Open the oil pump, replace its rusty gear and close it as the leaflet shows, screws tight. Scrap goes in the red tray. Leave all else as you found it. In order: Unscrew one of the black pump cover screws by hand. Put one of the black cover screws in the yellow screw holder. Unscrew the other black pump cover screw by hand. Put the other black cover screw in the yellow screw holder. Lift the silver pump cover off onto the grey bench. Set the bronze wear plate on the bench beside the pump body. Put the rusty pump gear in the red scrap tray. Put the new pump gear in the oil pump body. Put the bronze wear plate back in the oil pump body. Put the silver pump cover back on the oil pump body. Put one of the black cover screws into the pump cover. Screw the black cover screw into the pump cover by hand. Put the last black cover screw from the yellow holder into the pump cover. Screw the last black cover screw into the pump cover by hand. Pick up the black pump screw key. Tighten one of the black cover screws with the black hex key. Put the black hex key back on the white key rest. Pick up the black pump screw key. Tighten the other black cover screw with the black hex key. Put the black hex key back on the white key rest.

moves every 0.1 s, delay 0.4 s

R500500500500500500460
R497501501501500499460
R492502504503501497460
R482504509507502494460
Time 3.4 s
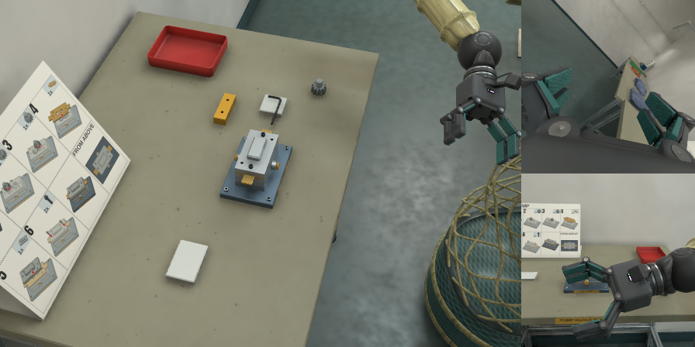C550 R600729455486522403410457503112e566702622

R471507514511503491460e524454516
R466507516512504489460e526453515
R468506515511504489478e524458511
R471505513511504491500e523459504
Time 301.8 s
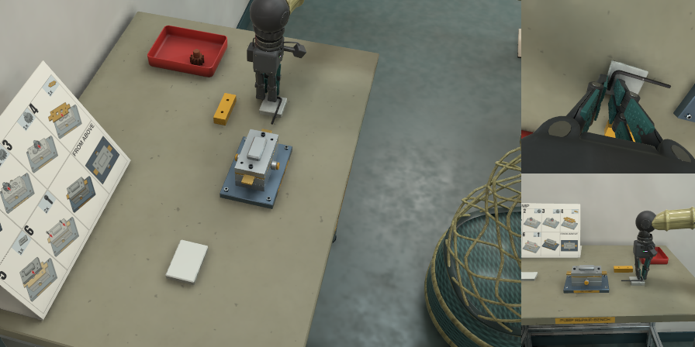C550 R501777548500600500473500404014e575702641

R500489499500498500500e501499501
R503484494502489503500e501495499
R506483488503479506500
R508487482505471509500
R508492480507466510500
R508496480509464510500
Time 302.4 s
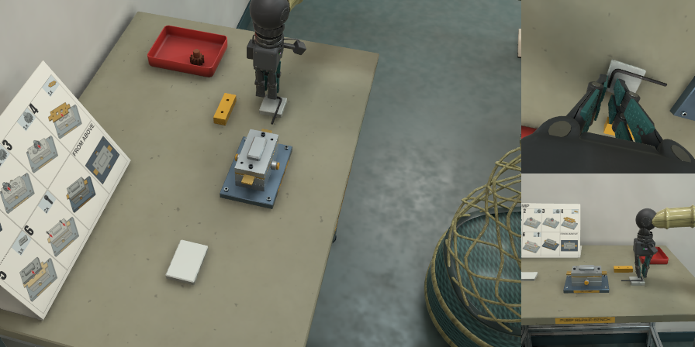C550 R501774548499600500476500403014e575702641

R509498480511463509500
R510498480512464509500
R509497480513465509500e498490489
R509496479515465508500e497491487
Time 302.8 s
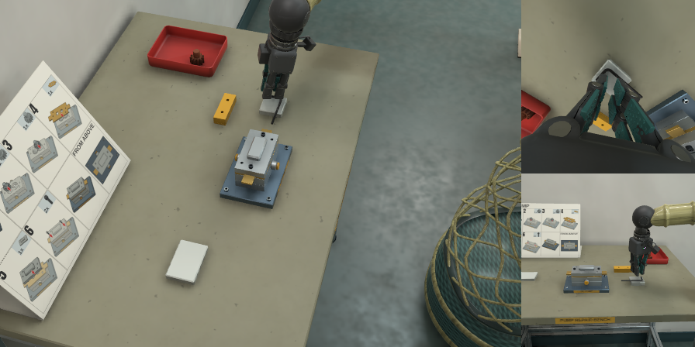C550 R504769540484599505521508402014e575698639

R509497479516466507500
R507499481516468507500
R505502484515472506500
R501506491510483504500
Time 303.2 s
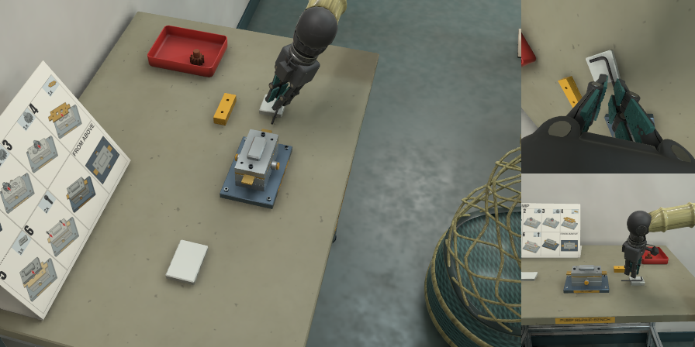C550 R508768532467594510565531431014e575693635

R497509497504494502500
R496507501
R497504501
hold
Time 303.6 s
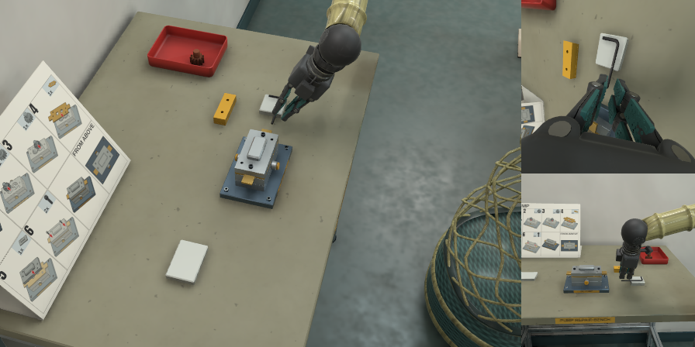C550 R511769524453587513583549474014e574688628

hold
hold
R498505502
R496510503
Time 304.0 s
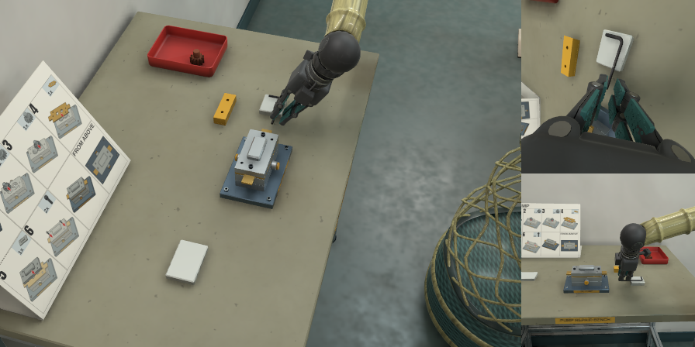C550 R509771524452586513583550477014e573689626

R493513504e496511501
R493513504
R495511503
R496508502
R498505500
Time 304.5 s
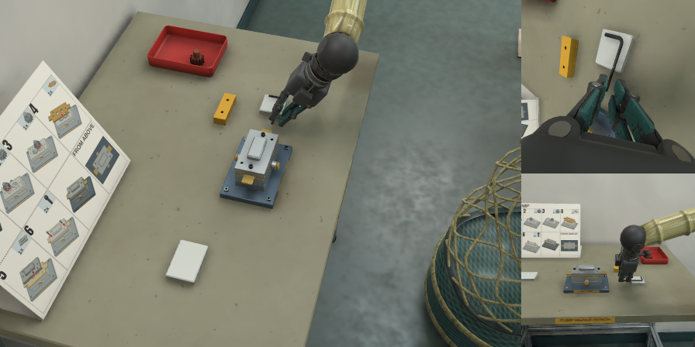C550 R509773525452587513583550476014e572690627

R499503500
hold
hold
R500499500500500500486
